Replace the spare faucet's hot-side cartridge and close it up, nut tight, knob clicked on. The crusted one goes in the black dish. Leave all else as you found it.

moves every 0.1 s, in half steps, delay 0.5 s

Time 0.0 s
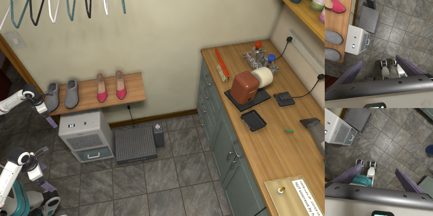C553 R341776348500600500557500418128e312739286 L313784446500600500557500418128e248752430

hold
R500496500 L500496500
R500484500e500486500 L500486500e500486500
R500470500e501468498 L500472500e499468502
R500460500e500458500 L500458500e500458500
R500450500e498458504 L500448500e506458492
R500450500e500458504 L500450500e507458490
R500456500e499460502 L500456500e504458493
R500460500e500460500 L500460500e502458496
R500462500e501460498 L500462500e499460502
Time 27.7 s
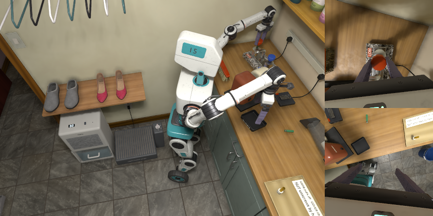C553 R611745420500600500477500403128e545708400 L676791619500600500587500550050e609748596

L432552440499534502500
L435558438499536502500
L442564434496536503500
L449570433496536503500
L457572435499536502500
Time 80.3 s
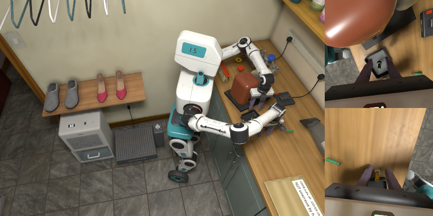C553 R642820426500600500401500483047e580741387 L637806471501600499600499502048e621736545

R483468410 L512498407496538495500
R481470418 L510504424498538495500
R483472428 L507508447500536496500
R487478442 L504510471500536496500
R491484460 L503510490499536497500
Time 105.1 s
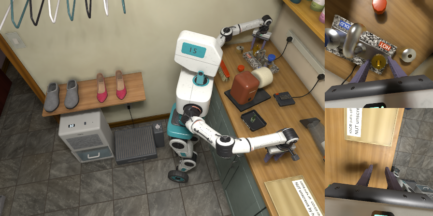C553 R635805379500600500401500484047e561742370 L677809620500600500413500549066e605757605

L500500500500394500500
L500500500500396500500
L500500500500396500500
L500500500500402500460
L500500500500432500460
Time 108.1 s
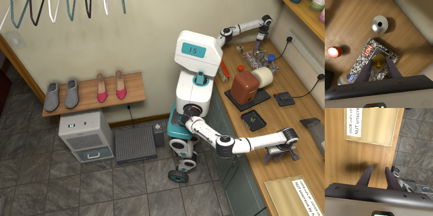C553 R635805379500600500401500484047e561742370 L677809620500600500558500582049e605758605

L501502498500608500500
L499502497498608499500
L498502499498606499500
L498500499498600499500e496496503
L498500499498562499500
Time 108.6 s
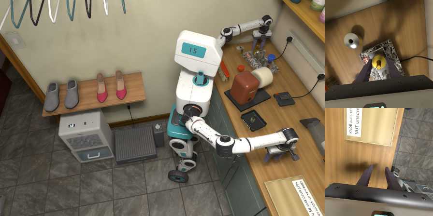C553 R635805379500600500401500484047e561742370 L677809620500600500600500493049e605758605

hold
hold
L498500499498500499500
hold
L500500500500500500500
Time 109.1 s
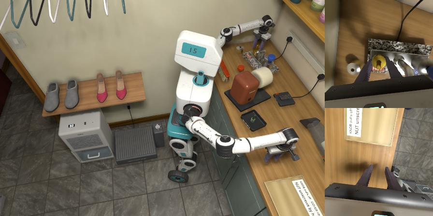C553 R635805379500600500401500484047e561742370 L677809620500600500551500414049e605758605

hold
hold
hold
L500500500500500500500
hold
hold
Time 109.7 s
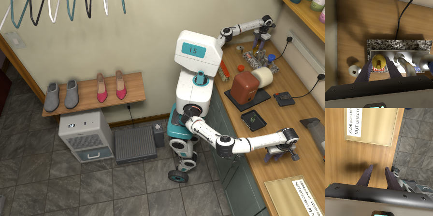C553 R635805379500600500401500484047e561742370 L677809620500600500547500412049e605758605

hold
L500500500500500500517
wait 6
L500500500500470500500
L500500500498426499500
L498500499498400499500
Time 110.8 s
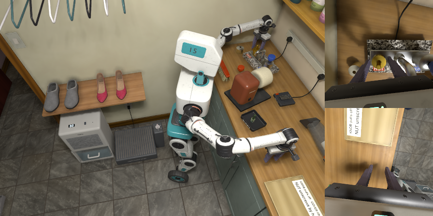C553 R635805379500600500401500484047e561742370 L677809620500600500547500412066e605758605

L498500499500394500500
L500500500500392500500
L501502498500392500500
L500502500500394500500
L499500502500394500500e501490498
L500500500500392500500
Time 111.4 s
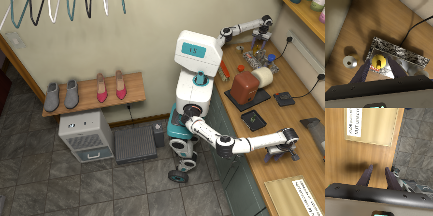C553 R635805379500600500401500484047e561742370 L677809620500600500582500443066e605758605

L501498498500392500500
L500500500500394500500
L500500500500394500500
L500500500500394500500
L500500500500394500500
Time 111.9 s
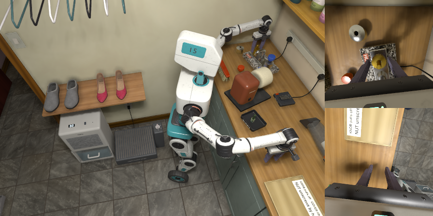C553 R635805379500600500401500484047e561742370 L677810620500600500591500541066e605757605

L500500500500392500500
L500500500500392500500
L500500500500394500500
L500500500500394500500e496494500
L500500500500392500500
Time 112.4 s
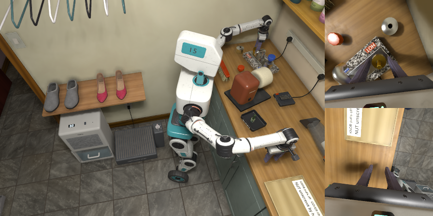C553 R635805379500600500401500484047e561742370 L677809620500600500512500599066e605757605

L500500500500392500500
L500500500500394500500
L500500500500394500500
L500500500500394500500
L500500500500394500500
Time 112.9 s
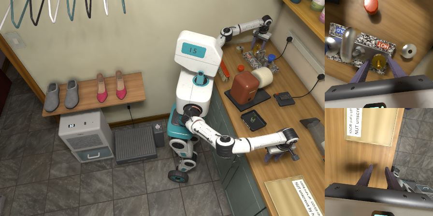C553 R635805379500600500401500484047e561742370 L677809620500600500421500561066e605757605

L500500500499392502500e503494495
L500500500499392502500
L500500500500394500500
L500500500500394500500
L500500500500422500500
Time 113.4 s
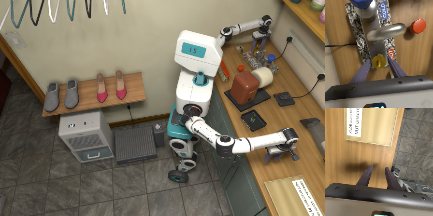C553 R635805379500600500401500484047e561742370 L677809620500600500407500464066e605757605

L500500500500466500500
L500500500500492500500
L500500500500500500460
L500500500500500500460
L500500500500500500460
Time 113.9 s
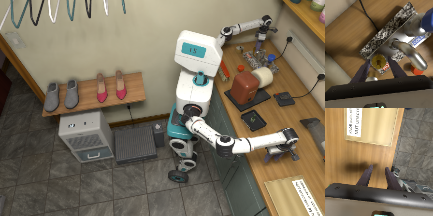C553 R635805379500600500401500484047e561742370 L677809620500600500483500402066e605756605

L500500500500502500460
L500500500500502500460
L500500500500500500490
L500500500500500500490
L500500500500528500490
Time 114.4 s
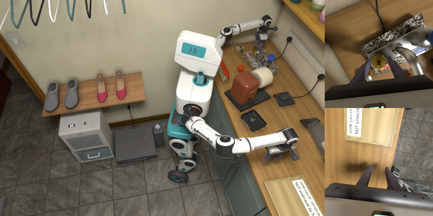C553 R635805379500600500401500484047e561742370 L677809620500600500498500400062e605756605

L500500500500572500500
L500500500500598500500
L500500500500606500500e501496498
L500500500500606500500
L500500500500606500500
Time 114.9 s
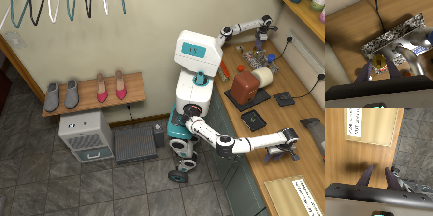C553 R635805379500600500401500484047e561742370 L677809620500600500494500400049e605756605

L500500500500606500500
L500500500500606500500
L500500500500606500500
L500500500500608500500
L500500500500608500500
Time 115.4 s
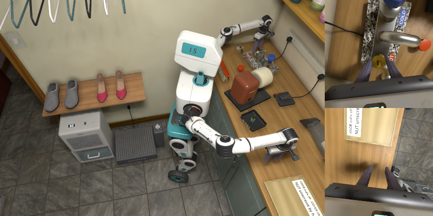C553 R635805379500600500401500484047e561742370 L677809620500600500416500446049e605756605

L500500500500606500500
L500500500500606500500e498496499
L500500500500606500500
L500500500500606500500
L500500500500606500500
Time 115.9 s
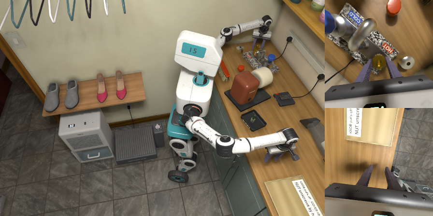C553 R635805379500600500401500484047e561742370 L677810620500600500410500544049e605757605

L500500500500606500500
L500500500500608500500
L500500500500608500500
L500500500500606500500
L500500500500606500500e500496500
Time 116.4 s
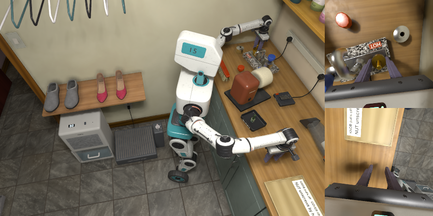C553 R635805379500600500401500484047e561742370 L677810620500600500490500600049e605757605

L500500500500606500500
L500500500500596500500
L500500500500578500500
L500500500500568500500
L500500500500566500500
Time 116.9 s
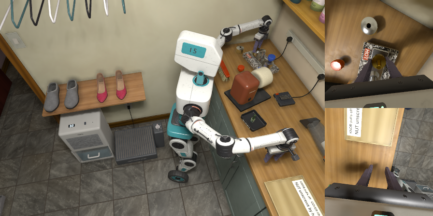C553 R635805379500600500401500484047e561742370 L677810620500600500580500560049e605758605

L500500500500566500500
L500500500500564500500
L500500500500564500500
L500500500500566500500
L500500500500570500500
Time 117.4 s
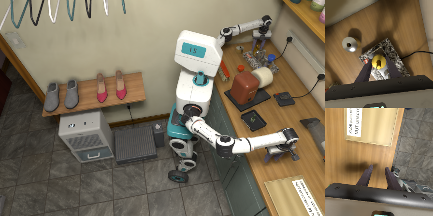C553 R635805379500600500401500484047e561742370 L677810620500600500599500484049e605758605

L500500500500488500500
hold
hold
hold
hold
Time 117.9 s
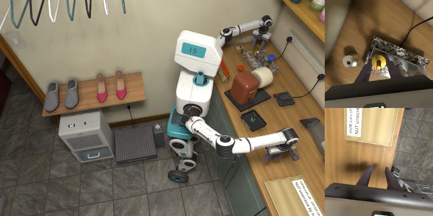C553 R635805379500600500401500484047e561742370 L677810620500600500573500432049e605758605

L500500500500492500519
hold
hold
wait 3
L500496500
L500480500
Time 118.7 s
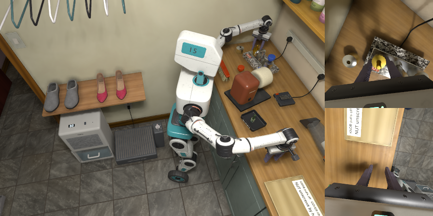C553 R635805379500600500401500484047e561742370 L677810620500600500578500437049e605759605

L500458500
L500430500
L494416504500502500518
L469440525
L444474548
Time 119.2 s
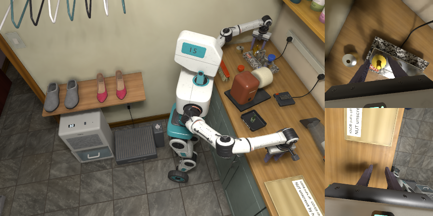C553 R635805379500600500401500484047e561742370 L677810620500600500580500440068e605759605

L428500562
L425516563500502500500
L431534557
L439550550501502503500
L454564537
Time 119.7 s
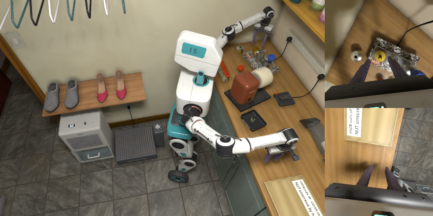C553 R635805379500600500401500484047e561742370 L674793622501600500579499439068e607752601

L472570524
L487558512500502500500
L495542502
L498524499
L500512500
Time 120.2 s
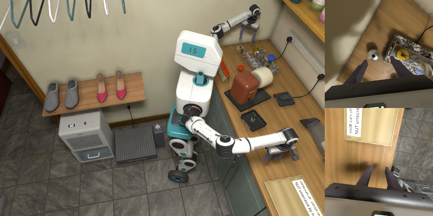C553 R635805379500600500401500484047e561742370 L655799638500600500579500438086e589761617

L502506501
L500504500
L500502500
hold
hold
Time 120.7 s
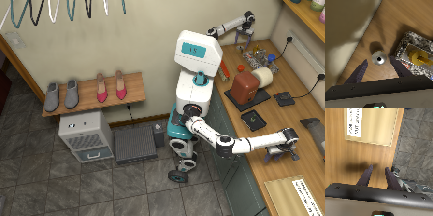C553 R635805379500600500401500484047e561742370 L651813641500600500578500437086e583769621

L500510500
L500524500
L500542500
L500550500
L500542500
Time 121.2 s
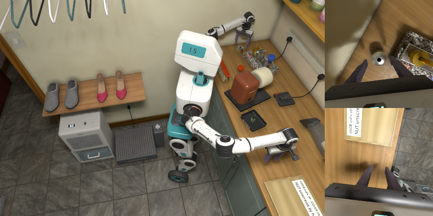C553 R635805379500600500401500484047e561742370 L651814641500600500578500437086e582770621

L501528498
L501514498
L500504500
hold
L500500500500500500471
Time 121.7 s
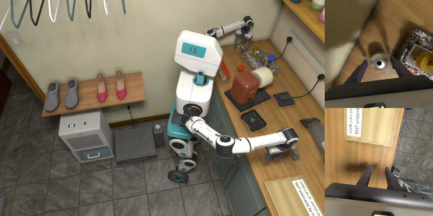C553 R635805379500600500401500484047e561742370 L651823641500600500578500437086e581772622

L500500500
hold
hold
hold
hold
L500498500
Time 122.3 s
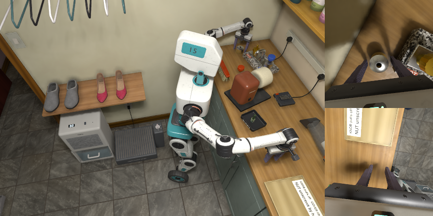C553 R635805379500600500401500484047e561742370 L651826641500600500578500437086e580773622

L500488500
L500474500
L500452500
L504432497
L509416491e530458486
L516406486e533446479
L530408477
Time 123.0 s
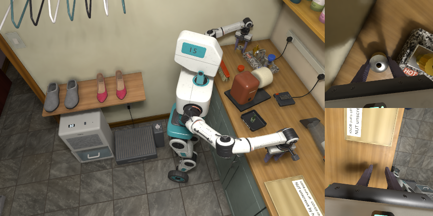C553 R635805379500600500401500484047e561742370 L651825641500600500578500437063e580773622

L542420466
L558438453
L568458442
L570478442
L566492446
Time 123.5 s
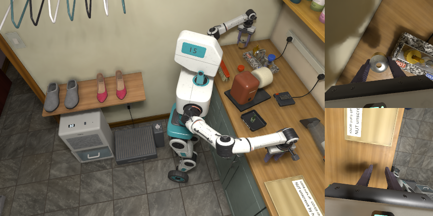C553 R635805379500600500401500484047e561742370 L653805639500600500578500437063e586764619

L550504460
L532512476
L516514490
L504512497
L500508500
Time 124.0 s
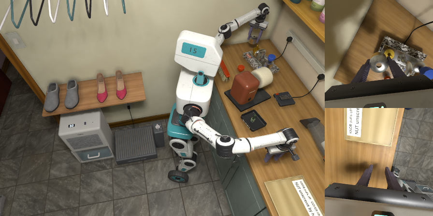C553 R635805379500600500401500484047e561742370 L669790626499600500578501437063e603751604

hold
hold
hold
hold
L498510499
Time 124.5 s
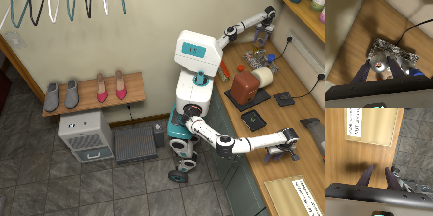C553 R635805379500600500401500484047e561742370 L677793620500600500578500437063e610751597

L498522499
L500534500
L500542500
L500544500
L500544500
L499544502
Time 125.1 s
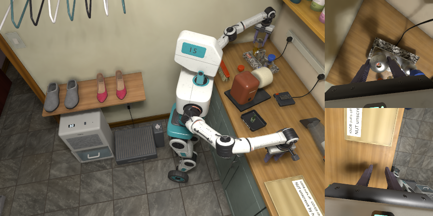C553 R635805379500600500401500484047e561742370 L677794620500600500578500437063e609751598

L499542502
L500534500
L500524500
L500512500
hold
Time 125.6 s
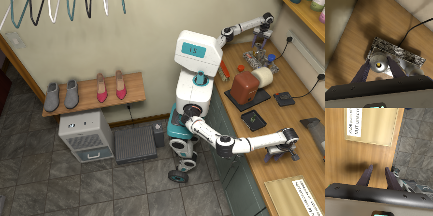C553 R635805379500600500401500484047e561742370 L677805620500600500578500437063e606757604

L500504500
hold
L500500500
hold
hold
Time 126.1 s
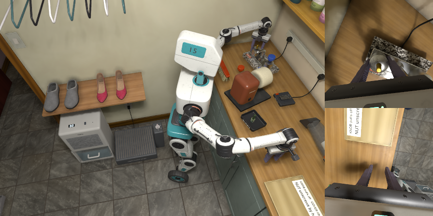C553 R635805379500600500401500484047e561742370 L677813620500600500578500437063e604760606

hold
L500500500500500500520
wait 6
L500492500500498500500
L500482500500496500500
L500460500500494500500
L500440500500492500500
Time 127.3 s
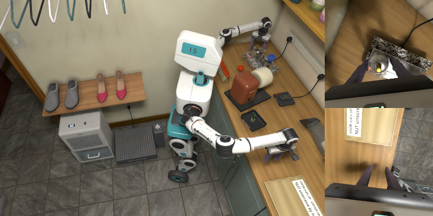C553 R635805379500600500401500484047e561742370 L677813620500600500578500437083e604760606

L501428498500492500500
L499424497500492500500
L479446494500492500500
L454478485500494500500
L436498481500494500500
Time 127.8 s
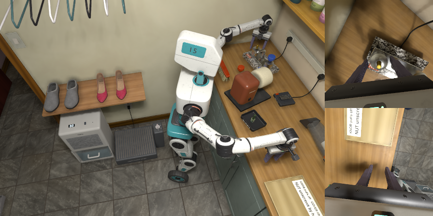C553 R635805379500600500401500484047e561742370 L677807620500600500580500440083e605759605

L423508474499492502500
L420514468499492502500e432536555
L423518463499492502500e433530544
L427524454499492502500e440526534
L441528436497492501500e461528523
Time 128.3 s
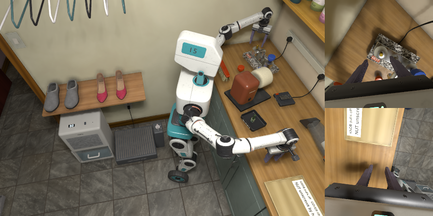C553 R635805379500600500401500484047e561742370 L670793617501600500584500446083e603753605

L456530419496492503500e480524512
L466532413498492504500e493514505
L471534416499492502500e496508503
L478544428497492501500
L484556447496492503500
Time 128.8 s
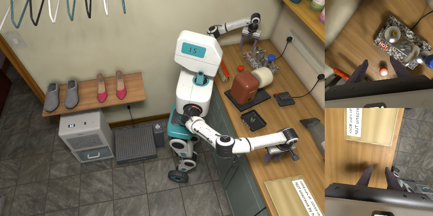C553 R635805379500600500401500484047e561742370 L650798607501600501588500453083e584762619

L490554470496494503500
L497540487497496501500
L500524496
L499514497
L500508500
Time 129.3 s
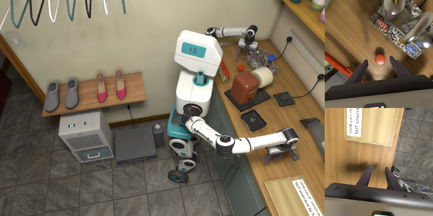C553 R635805379500600500401500484047e561742370 L642808586500600501592500460083e581767621

L500504500
L500502500
hold
hold
L500508500
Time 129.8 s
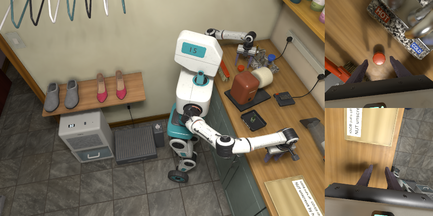C553 R635805379500600500401500484047e561742370 L641816583500600500593500462083e580770622

L500520500
L500534500
L500540500
L502534501
L500524500
L500512500
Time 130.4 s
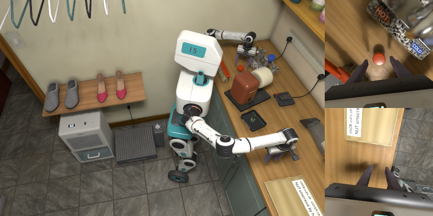C553 R635805379500600500401500484047e561742370 L641817583500600500593500462083e580770622

hold
hold
L500498500500500500460
L500500500500500500460
L500500500500500500460
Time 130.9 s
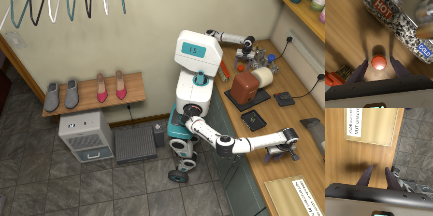C553 R635805379500600500401500484047e561742370 L641826583500600500593500462083e579773622

hold
L500500500500500500460
L500500500500500500490
L500498500500500500490
L500488500500500500490
L502474501
L507458513
